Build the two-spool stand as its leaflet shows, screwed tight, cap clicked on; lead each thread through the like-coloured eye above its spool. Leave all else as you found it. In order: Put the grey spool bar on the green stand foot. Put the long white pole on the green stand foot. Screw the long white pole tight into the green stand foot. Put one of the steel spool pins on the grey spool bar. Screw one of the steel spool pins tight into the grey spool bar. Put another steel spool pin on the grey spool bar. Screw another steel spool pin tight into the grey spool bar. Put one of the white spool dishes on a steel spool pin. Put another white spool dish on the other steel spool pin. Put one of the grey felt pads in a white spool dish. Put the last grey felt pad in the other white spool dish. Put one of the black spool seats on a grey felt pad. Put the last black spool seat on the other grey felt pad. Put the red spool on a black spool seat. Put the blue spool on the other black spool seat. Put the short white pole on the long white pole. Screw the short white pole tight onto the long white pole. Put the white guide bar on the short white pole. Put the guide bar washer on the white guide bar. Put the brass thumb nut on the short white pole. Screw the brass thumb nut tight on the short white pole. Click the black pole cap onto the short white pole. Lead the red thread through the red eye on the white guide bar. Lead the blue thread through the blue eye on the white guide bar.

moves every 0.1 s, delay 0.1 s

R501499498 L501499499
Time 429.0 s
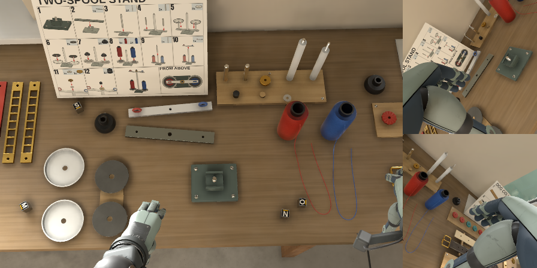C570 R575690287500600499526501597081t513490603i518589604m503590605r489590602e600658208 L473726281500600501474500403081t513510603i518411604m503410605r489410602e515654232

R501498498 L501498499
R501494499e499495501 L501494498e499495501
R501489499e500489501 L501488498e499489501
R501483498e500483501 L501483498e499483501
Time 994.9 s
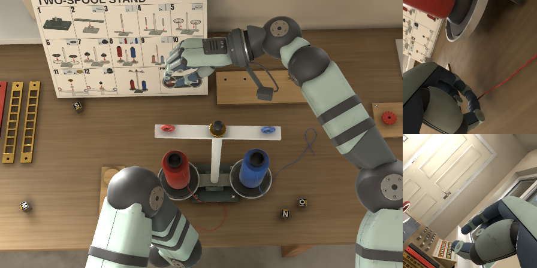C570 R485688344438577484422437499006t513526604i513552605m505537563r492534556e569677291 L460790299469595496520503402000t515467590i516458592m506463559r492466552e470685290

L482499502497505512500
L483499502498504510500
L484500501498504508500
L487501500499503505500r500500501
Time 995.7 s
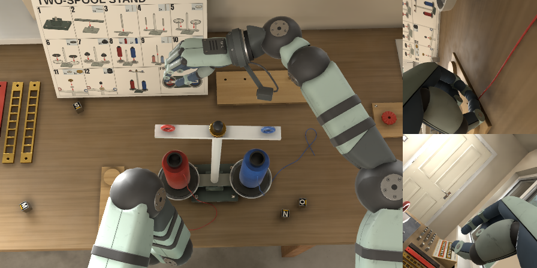C570 R485688344438577484422437499006t513526604i513552605m505537563r492534556e569677291 L447791301450586496510502401000t515467590i516458592m506463559r492466553e471688291

hold
hold
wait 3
L501499499
hold
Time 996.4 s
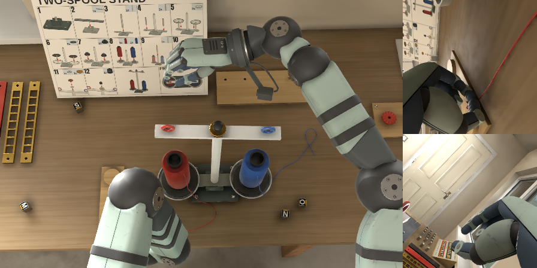C570 R485688344438577484422437499006t513526604i513552605m505537563r492534556e569677291 L446791301450587496510502401000t515467590i516458592m506463559r492466553e470689291

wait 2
Li500500499m500500501
Lt500503500i500495500m499500502r500500501
Lt500506500i499490500m499500503r500501502
Lt500507500i499490500
hold
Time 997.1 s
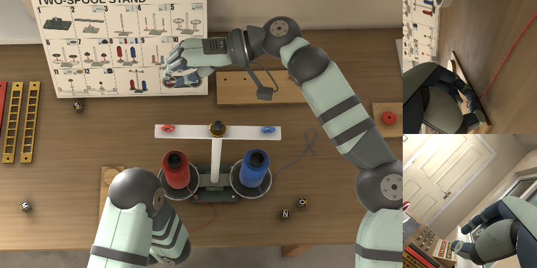C570 R485688344438577484422437499006t513526604i513552605m505537563r492534556e569677291 L447791301450587496510502401000t515469590i516453591m505463561r492466554e470689291

hold
hold
hold
hold
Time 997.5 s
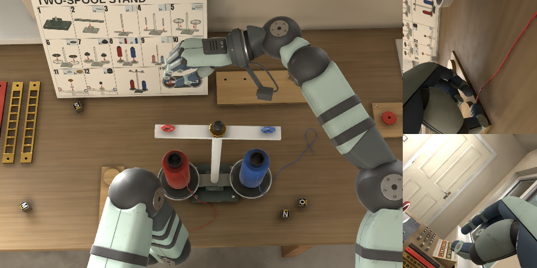C570 R485688344438577484422437499006t513526604i513552605m505537563r492534556e569677291 L447791301450587496510502401007t515474590i515447591m505463562r492467555e470689291

L500497497t500502500i500498500
L500493496
L499488497
L498485498e494487499
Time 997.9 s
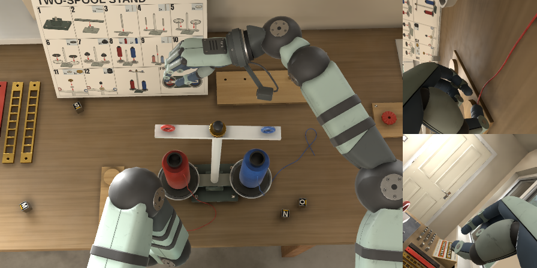C570 R485688344438577484422437499006t513526604i513552605m505537563r492534556e569677291 L447789300450587496510502401009t515476590i515445591m505463562r492467555e470688291

L498485498e493487499
L498488498e495488499
L499493498e495493500
Le498498500
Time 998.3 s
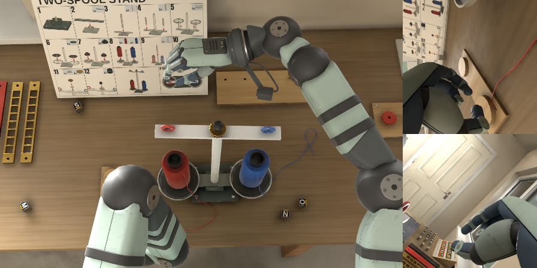C570 R485688344438577484422437499006t513526604i513552605m505537563r492534556e569677291 L446784300450587496510502401009t515476590i515445591m505463562r492467555e469682290

hold
L500499499
Lt500498500i500501500
L500501499500500497500t500499500
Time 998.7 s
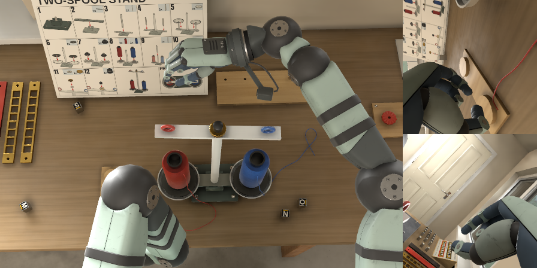C570 R485688344438577484422437499006t513526604i513552605m505537563r492534556e569677291 L446784300450587496510502401009t515476590i515445591m505463562r492467555e468682290

L500502500501500494500m500500499r500499499
L499504501501500490500t500501500m501500500r500499500
L500506501501500487500t500500499
L500506501501500485500m500500499r500500499
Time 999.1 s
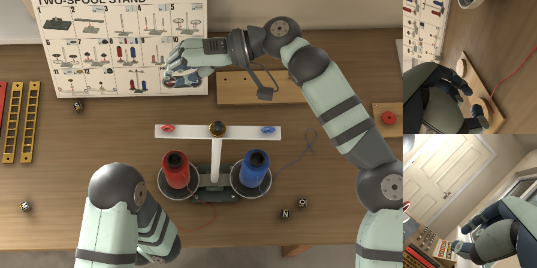C570 R485688344438577484422437499006t513526604i513552605m505537563r492534556e569677291 L446785300460591497510501401008t515475590i515445591m505463562r492466555e463681291

L500506501501500484500t500499500i500501500
L500506502501500484500
L500506502502500485500m500500499r500500499
L501507501502500488500m500500502r500500502
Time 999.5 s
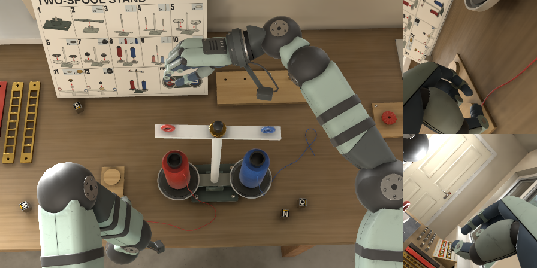C570 R484688344438577484422437499006t513526604i513552605m505537563r492534556e569677291 L447788302481598499510501401007t515475590i515446591m505463561r492466554e445677290

L501507501501500492500i500501500m500500501r500500501
L500508500500501495500m500501500
L499508499m500500501r500500501
L500505499
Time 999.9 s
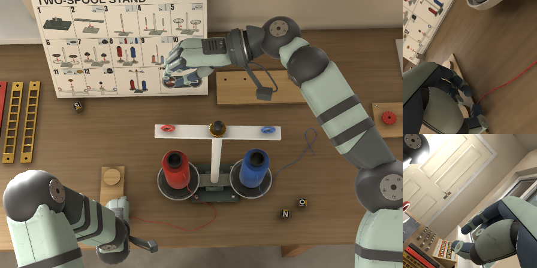C570 R484688344438577484422437499006t513526604i513552605m505537563r492534556e569677291 L446792302491600500510501400006t515474590i515447591m505464561r492466555e432678287

hold
hold
hold
L501500499
hold
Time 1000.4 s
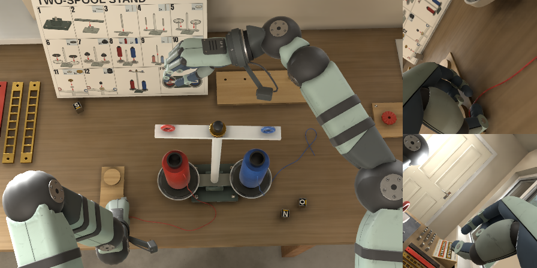C570 R484688344438577484422437499006t513526604i513552605m505537563r492534556e569677291 L446793302491600500509501400006t515474590i515447591m505463563r492466556e431679287

L501501499
hold
L500501499
hold
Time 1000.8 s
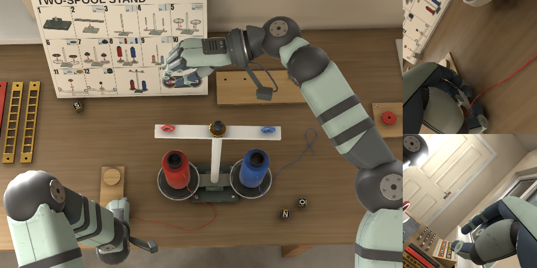C570 R484688344438577484422437499006t513526604i513552605m505537563r492534556e569677291 L446794302491600500509501400006t515474590i515447591m505463563r492466556e431680287

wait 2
Lt500498500i500503500
Lt500496500i500504500
Li500505500
Lt500497500i500505500
Lt500498500i501505500
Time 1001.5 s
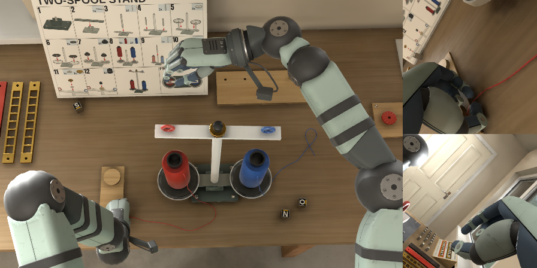C570 R485688344438577484422437499006t513526604i513552605m505537563r492534556e569677291 L446794302491600500509501400001t515471590i515451592m505463563r492466556e431680287

Lt500498500i501505500
Lt500497500i501505500
L501500499t500497500
Lt500496500i500504499
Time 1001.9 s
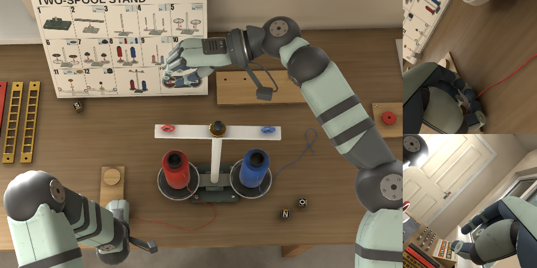C570 R484688344438577484422437499006t513526604i513552605m505537563r492534556e569677291 L446794302491600500509501400000t515469590i516456592m505463563r492466556e431680287

Li500505499
Lt499496500
Lt500496500
L500500499t500495499
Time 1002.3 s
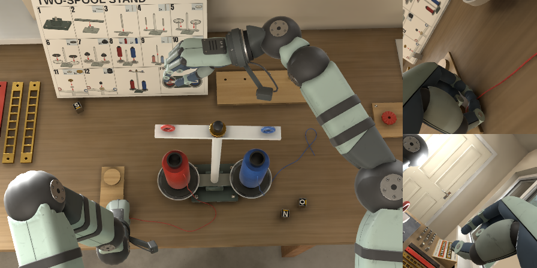C570 R484688344438577484422437499006t513526604i513552605m505537563r492534556e569677291 L446794302491600500509501400000t515466591i516459592m505463563r492466556e431680287

Lt500494499
hold
Lt500494499
hold
L500499500t501496497i501504497m500500499r500500499
L501495500m500500497r500500497
L503491500
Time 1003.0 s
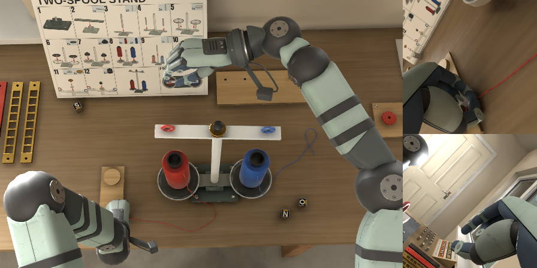C570 R484688344438577484422437499006t513526604i513552605m505537563r492534556e569677291 L446793302491600500509501400000t514465592i516458593m505463562r492466555e431680287

L503488499m500500497
L504485497t500496498r500500498
L505480497
L506479497
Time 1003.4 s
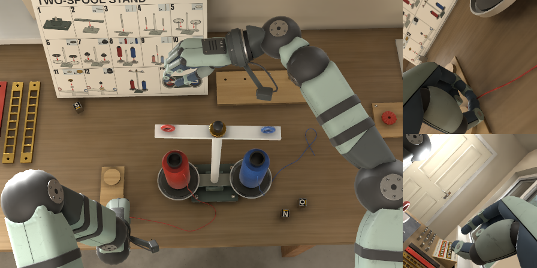C570 R484688344438577484422437499006t513526604i513552605m505537563r492534556e569677291 L448788302492600500510501400000t515466591i516458592m505463559r492466552e432676286

L505482498
L503487498
Lr500500501e499496498
L501498499
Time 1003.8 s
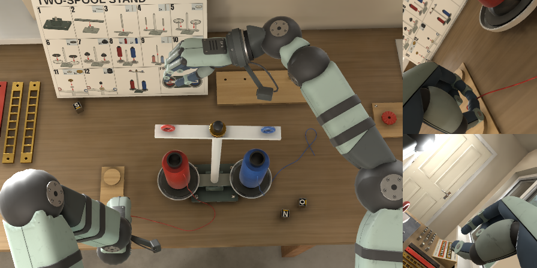C570 R485688344438577484422437499006t513526604i513552605m505537563r492534556e569677291 L449781301492600500510501400000t514466591i516458592m505463559r492466551e434669285

hold
hold
L503490498
L506479497
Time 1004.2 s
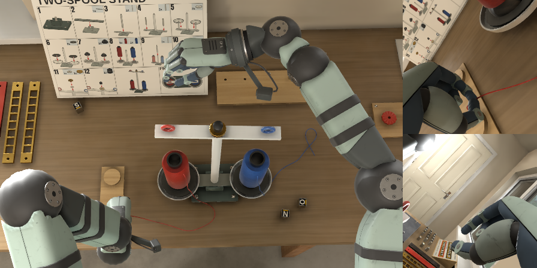C570 R484688344438577484422437499006t513526604i513552605m505537563r492534556e569677291 L450780301492600500510501400000t514466591i516458592m505463559r492466552e434668284

L509471497
L510468497
L510467498500501501500
L511467500501503501500
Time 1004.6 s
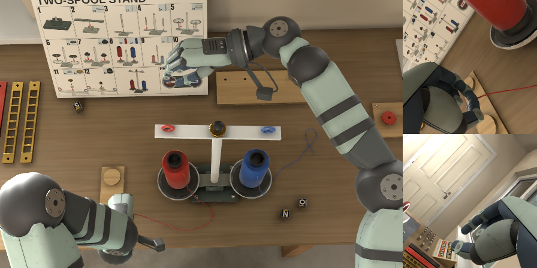C570 R485688344438577484422437499006t513526604i513552605m505537563r492534556e569677291 L453769301492600500509501400000t514466591i516458592m505463559r492466552e438658280

L513469504502506502500
L514471509503510503500e494479481
L515475513504514504500
L515478517504517504500
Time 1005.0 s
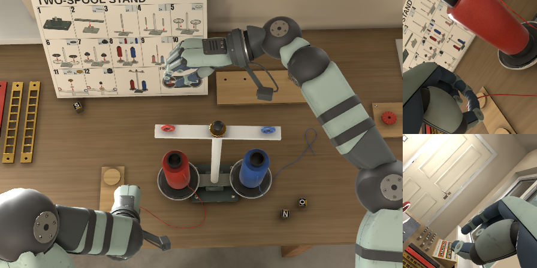C570 R485688344438577484422437499006t513526604i513552605m505537563r492534556e569677291 L458756303488599505498504400000t514466591i516458592m505463559r492466552e440647272

L514480517505518505500
L513481515505518505500
L512478512505518505500
L511474508505518505500
